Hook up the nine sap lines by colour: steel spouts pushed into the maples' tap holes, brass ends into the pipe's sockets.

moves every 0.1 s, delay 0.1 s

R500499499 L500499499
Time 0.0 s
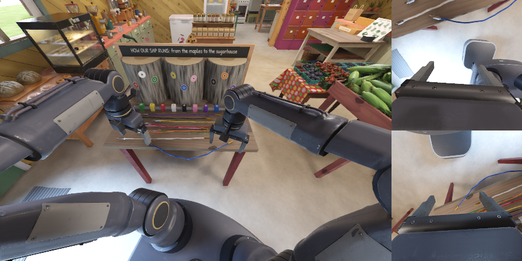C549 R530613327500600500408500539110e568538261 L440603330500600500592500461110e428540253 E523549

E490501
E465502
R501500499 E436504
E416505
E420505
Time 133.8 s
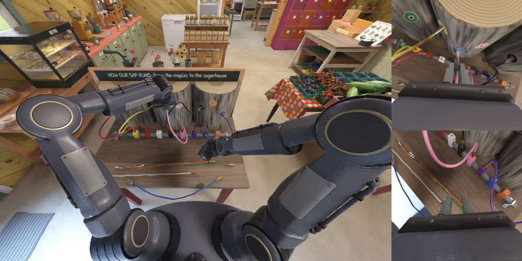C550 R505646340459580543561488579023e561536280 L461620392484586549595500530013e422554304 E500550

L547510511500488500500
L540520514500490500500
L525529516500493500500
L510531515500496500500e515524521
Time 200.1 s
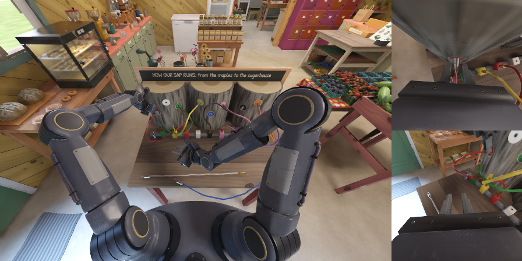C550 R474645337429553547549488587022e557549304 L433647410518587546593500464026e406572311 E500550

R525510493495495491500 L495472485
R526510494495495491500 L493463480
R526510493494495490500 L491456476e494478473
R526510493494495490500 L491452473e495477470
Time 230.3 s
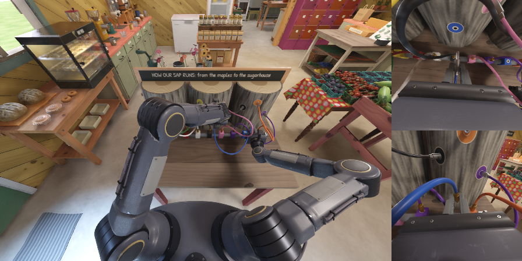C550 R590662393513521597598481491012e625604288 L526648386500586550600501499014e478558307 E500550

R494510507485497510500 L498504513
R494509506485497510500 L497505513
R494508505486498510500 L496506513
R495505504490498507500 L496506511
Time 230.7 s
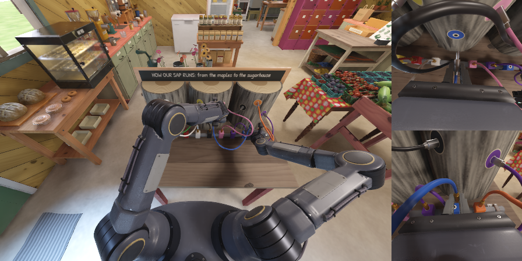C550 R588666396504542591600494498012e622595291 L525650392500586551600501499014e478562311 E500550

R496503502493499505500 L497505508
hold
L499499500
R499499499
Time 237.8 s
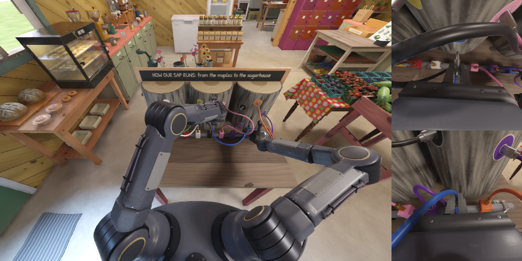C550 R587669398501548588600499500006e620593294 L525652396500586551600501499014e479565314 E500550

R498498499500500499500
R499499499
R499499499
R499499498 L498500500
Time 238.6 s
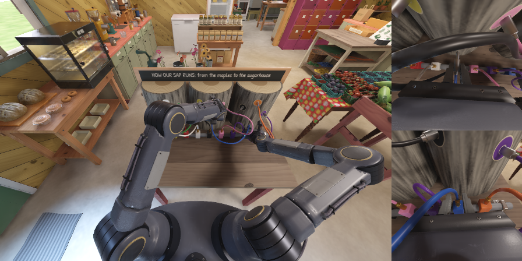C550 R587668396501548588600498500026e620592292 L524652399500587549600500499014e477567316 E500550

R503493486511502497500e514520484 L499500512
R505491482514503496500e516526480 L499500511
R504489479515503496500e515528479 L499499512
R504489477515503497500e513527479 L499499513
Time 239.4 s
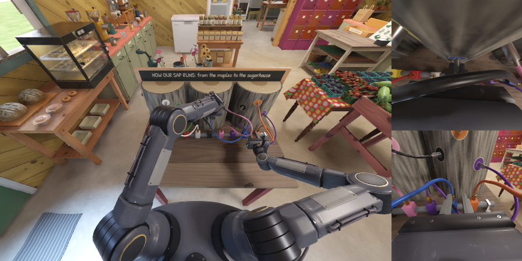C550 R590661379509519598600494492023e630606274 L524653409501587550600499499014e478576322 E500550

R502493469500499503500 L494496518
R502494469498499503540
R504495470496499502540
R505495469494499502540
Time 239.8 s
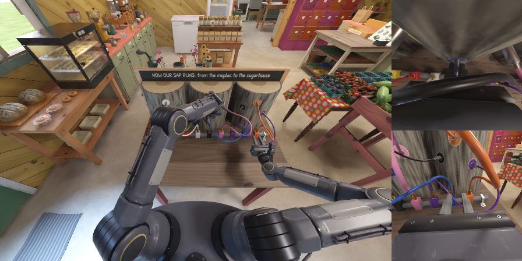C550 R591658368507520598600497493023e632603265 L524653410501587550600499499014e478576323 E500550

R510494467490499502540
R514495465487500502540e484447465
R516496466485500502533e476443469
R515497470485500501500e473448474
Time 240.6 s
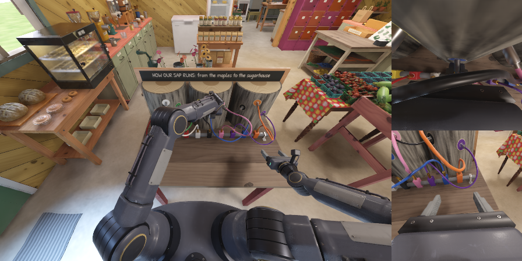C550 R601655342505549587600500494080e619569243 L524652410501587550600499499014e478576323 E500550

hold
hold
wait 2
R499501504
R498502505
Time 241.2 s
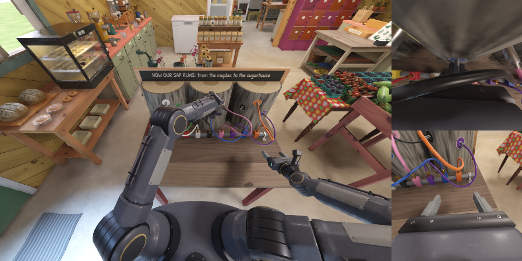C550 R601654342505549587600500494080e618568242 L524652410501587550600499499014e478576323 E500550

hold
hold
hold
L497497508503500500500
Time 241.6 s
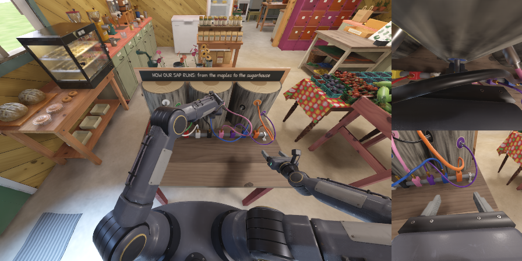C550 R601655342505549587600500494080e618568243 L524652410501587550600499499014e478576323 E500550

L499498500500500500500
L500498498
L500498498500500500512
L499498499
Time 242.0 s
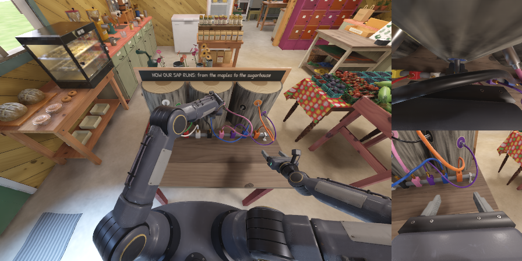C550 R601655342505550587600500494080e619568242 L524652408501587549600499499014e478575321 E500550

hold
L499498500
L499497499
L499496497
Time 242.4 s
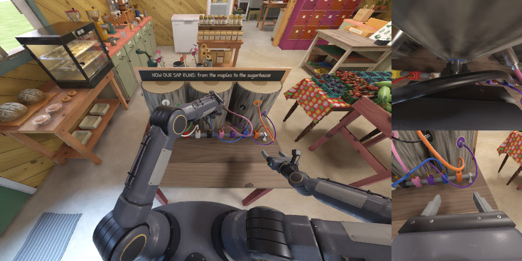C550 R601655342505550587600500494080e618568241 L524652409501587549600499499026e478575321 E500550

L499493495500500500497
L499489491
L499486487
L499486479e493481490
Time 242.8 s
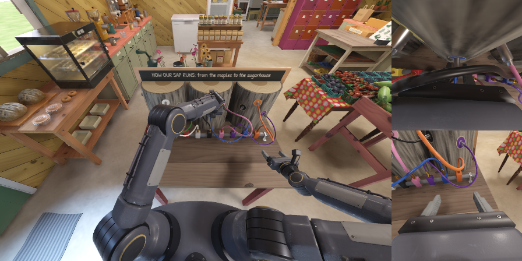C550 R601655342505550587600500494080e618568241 L524648406501587549600499499023e477571319 E500550

L499487473
L499490467
L499494464
L499496464
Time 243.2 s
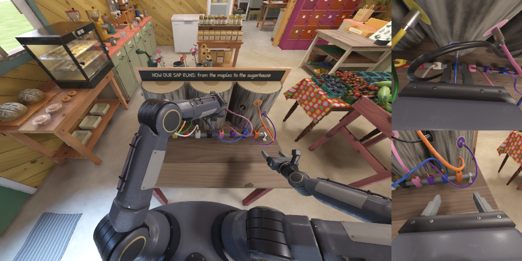C550 R601655342505550587600500494080e619569242 L524644393501587549600499499023e474561312 E500550

L499495464
L498494464
L496493463500500500540
L493490461500500500540
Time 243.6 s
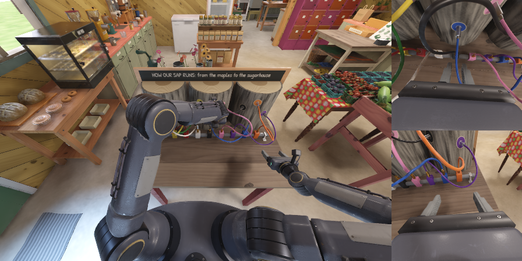C550 R601655342505550587600500494080e619569242 L524643380501587549600499499023e474554305 E500550

L490486458500500500540
L487483455500500500540
L485481453500500500540
L484481458500500500540
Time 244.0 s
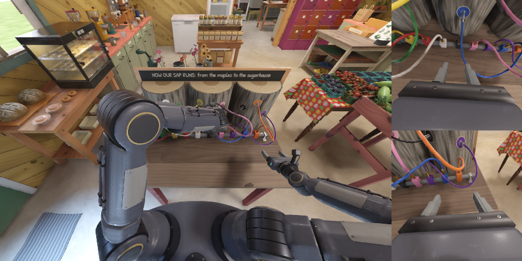C550 R601655342505550587600500494080e619569242 L520637363502587550600498499047e469544293 E500550

L485483463
L488487472
L492491480
L496495490
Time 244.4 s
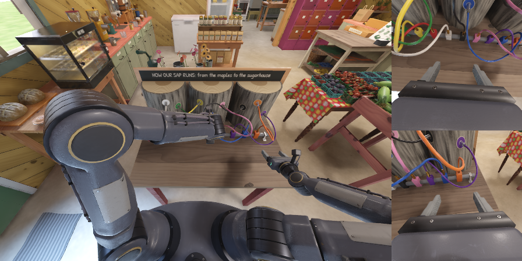C550 R601655342505550587600500494080e619569242 L514631349502587550600498499080e461537282 E500550

hold
hold
hold
hold
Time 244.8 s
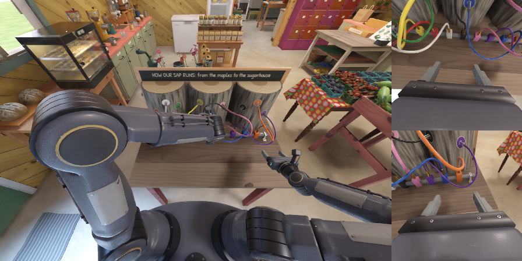C550 R601655342505550587600500494080e619569242 L514630347502587550600499499080e459536280 E500550

hold
hold
hold
hold
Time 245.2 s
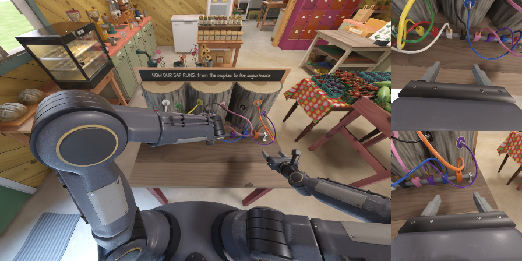C550 R601655342505550587600500494080e619569242 L514630348502587550600499499080e459536280 E500550

hold
hold
hold
hold
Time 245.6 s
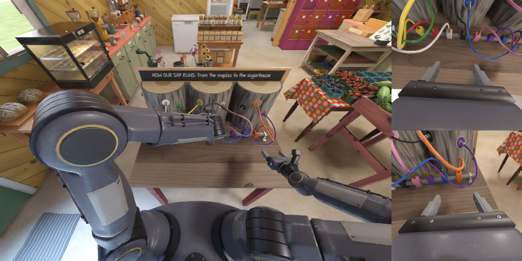C550 R601655342505550587600500494080e619569242 L514630348502587550600499499080e459536280 E500550

done
